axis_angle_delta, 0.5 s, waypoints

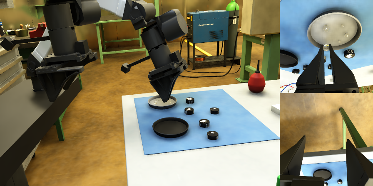R 272 -29 113, 6 0 -100, 6 100 0, 75. L 529 101 29, 37 -17 -91, 39 92 -1, 11. Camera 522 -579 312, -9 93 -36, 99 7 -7

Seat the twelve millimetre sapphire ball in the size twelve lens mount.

right position: 0.0 0.0 0.0
left position: 5.5 1.7 2.7; rotation: -0.31 -0.88 0.36 11.3; gripper: 0.8
